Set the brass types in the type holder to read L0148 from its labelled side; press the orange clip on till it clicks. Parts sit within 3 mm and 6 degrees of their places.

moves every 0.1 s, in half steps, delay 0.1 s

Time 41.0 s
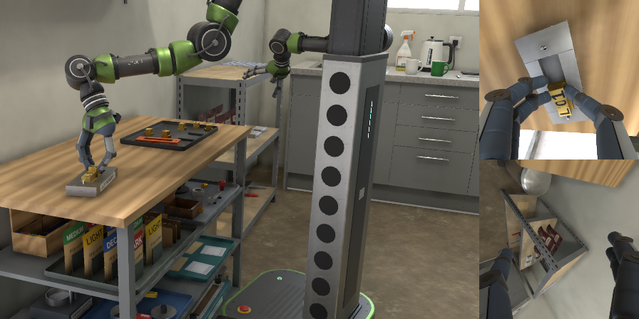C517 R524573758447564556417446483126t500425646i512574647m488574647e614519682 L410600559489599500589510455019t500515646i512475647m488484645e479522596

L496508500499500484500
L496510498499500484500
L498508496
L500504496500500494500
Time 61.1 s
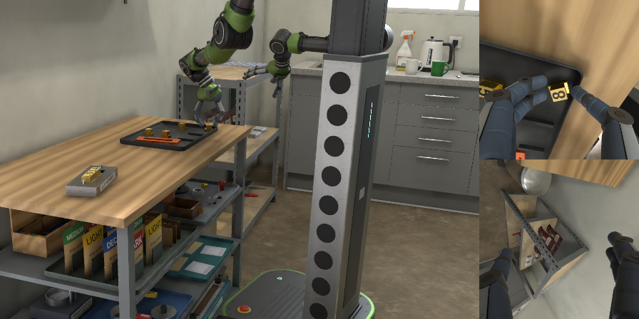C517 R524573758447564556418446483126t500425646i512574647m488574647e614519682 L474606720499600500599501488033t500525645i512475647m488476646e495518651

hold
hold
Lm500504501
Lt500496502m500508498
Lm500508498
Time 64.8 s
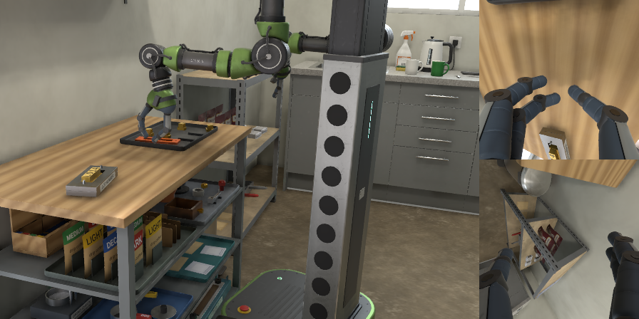C517 R524573758447564556418446483126t500425646i512574647m488574647e614519682 L433595619465594505588534466019t500521647i512475647m488495642e522530609

L439498356485508487500
L437498356487508483500
L437496356493508478500
L437496360496508474500
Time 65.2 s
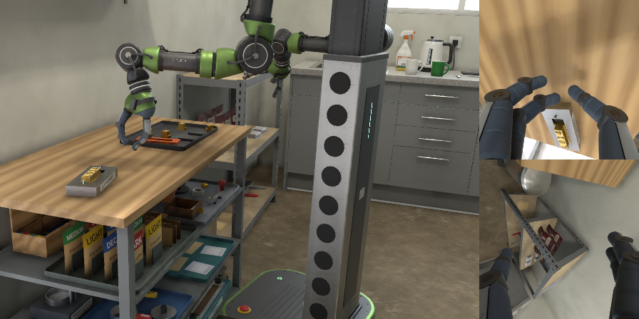C517 R524573758447564556418446483126t500425646i512574647m488574647e614519682 L423594595473596499588525460019t500521647i512475647m488495642e510530610

L444496371500508476500
L451498389503508478500
L465500418503506484500
L479502445
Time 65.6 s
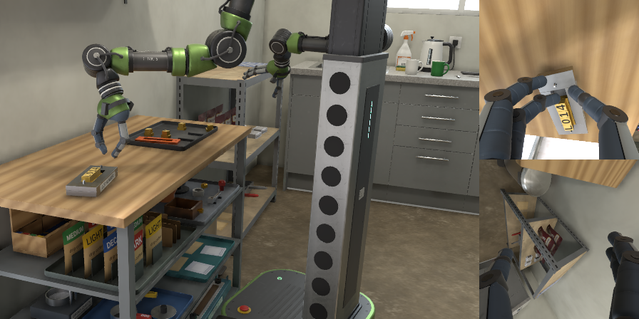C517 R524573758447564556418446483126t500425646i512574647m488574647e614519682 L413595574486599502589513456019t500521647i512475647m488495642e490527603

L490500471
hold
hold
hold
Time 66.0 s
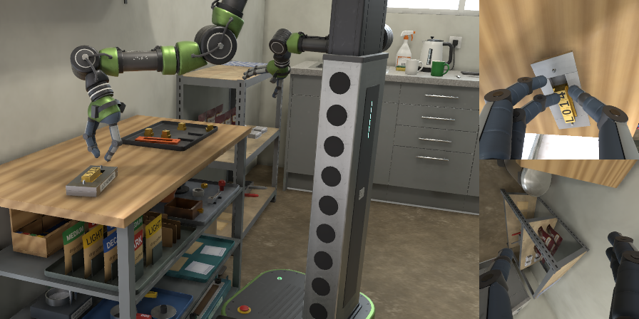C517 R524573758447564556417446483126t500425646i512574647m488574647e614519682 L411595568489599502589511455019t500521647i512475647m488495642e484524600

hold
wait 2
L504492504t500502499i500502500m500482504
L507484510498500504500
L514480527495498510500t500502499i500502500
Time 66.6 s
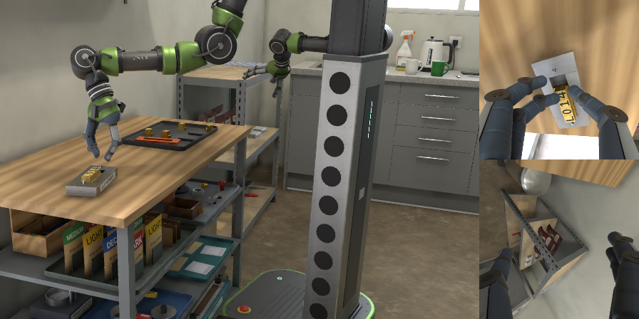C517 R524573758447564556417446483126t500425646i512574647m488574647e614519682 L411595569489599502589511455021t500522646i512475647m488492643e484524600

L523480551493496518500m500494501
L539488582494494524500
L551494607496494528500
L560500628500492526500
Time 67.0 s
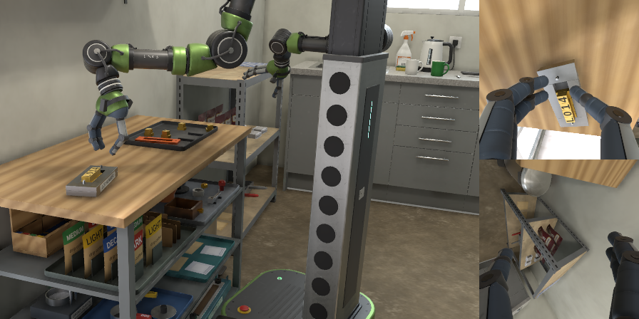C517 R524573758447564556417446483126t500425646i512574647m488574647e614519682 L414592576480598498588517456029t500523646i512477647m488478646e493528604

L563502640503492522500
L565504644509492517500
L565506644513492513500
L563506644517492511500
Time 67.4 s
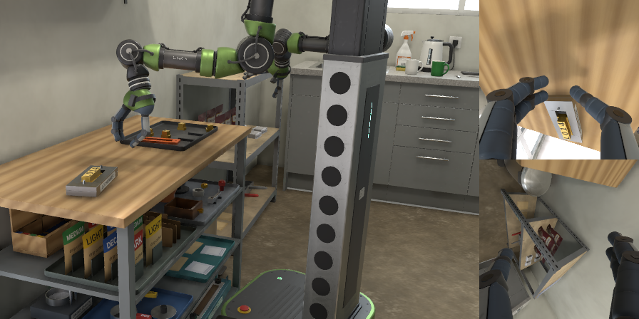C517 R524573758447564556418446483126t500425646i512574647m488574647e614519682 L424592599467594497587529460029t500523645i512477647m488478646e513531610

L563506644520492507500
L563506646522494503500
L563506646524494497500
L563504646523494491500
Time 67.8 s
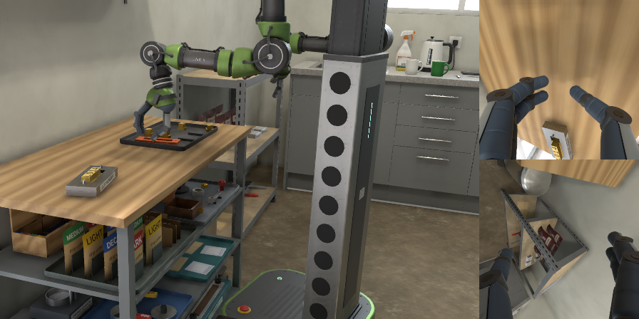C517 R524573758447564556418446483126t500425646i512574647m488574647e614519682 L434593623462592504587537468029t500524645i512477647m488478646e524530608

L561504646521494487500
L559504647521496485500
L559506647519496481500
L559506647515494477500
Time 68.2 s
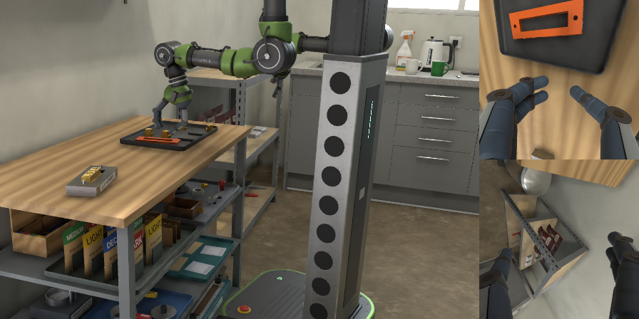C517 R524573758447564556418446483126t500425646i512574647m488574647e614519682 L445594648467593514590536476029t500524645i512477647m488478646e524530606

L559504649508494475500
L560504651504494474500
L560504651498494472500
L560504651492492470500
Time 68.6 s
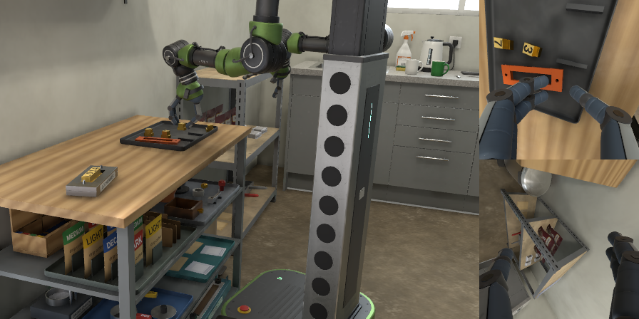C517 R524573758447564556418446483126t500425646i512574647m488574647e614519682 L455595673478596518595525481029t500524645i512477647m488478646e516531611

L558504651484492469500
L558502651480492471500
L557502647478492475500
L552506629483492483500
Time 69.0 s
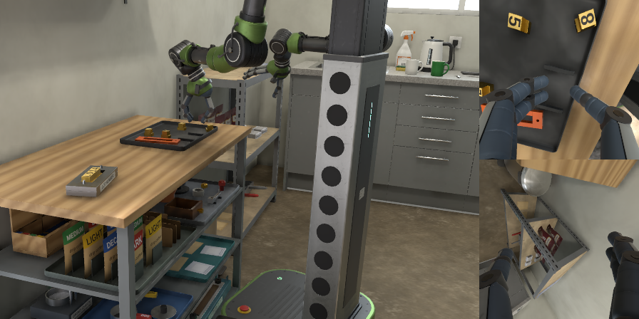C517 R524573758447564556417446483126t500425646i512574647m488574647e614519682 L466596698494599509598508484029t500524645i512477647m488478646e503528628

L543510608487492489500
L531512572494494492500
L519510545
L509506519
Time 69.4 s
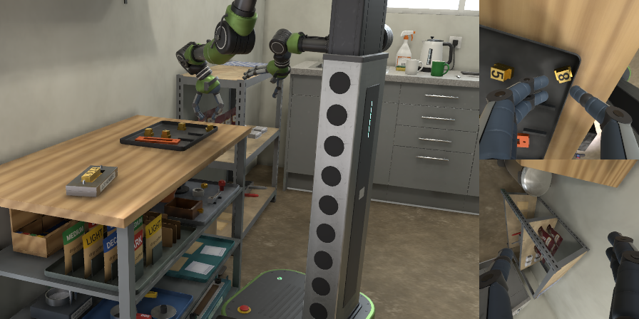C517 R524573758447564556418446483126t500425646i512574647m488574647e614519682 L473598718502600500599498488029t500524645i512477647m488478646e496521647

hold
L500500502
hold
hold
